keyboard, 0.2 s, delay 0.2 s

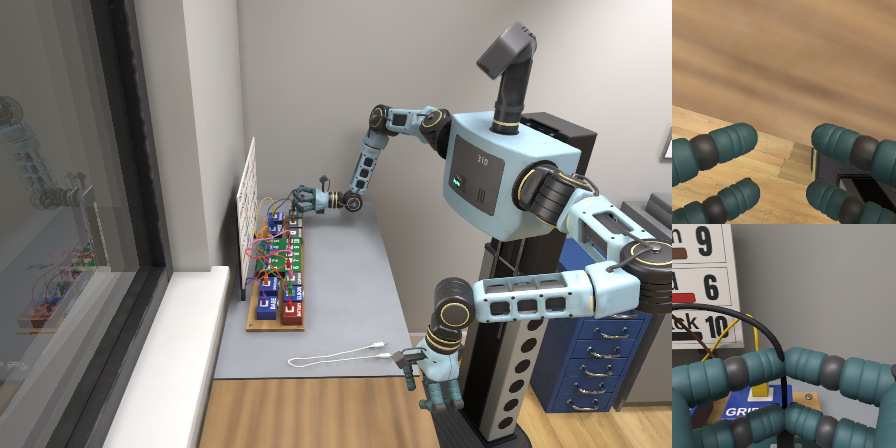R -132 754 1547, -100 -4 -6, -6 2 100, 0, tips 19 -5 108, 19 6 109, -19 6 109, -19 -6 108. L 191 719 640, -11 99 -4, -36 0 93, 27, tips 19 22 109, 19 -21 109, -19 -22 109, -19 21 109. Base. Camera 854, 2 48 88, 100 -4 0

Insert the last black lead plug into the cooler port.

R> thumb 0 4 -4 index 0 -6 -7 middle 0 -6 -6 ring 0 6 -7
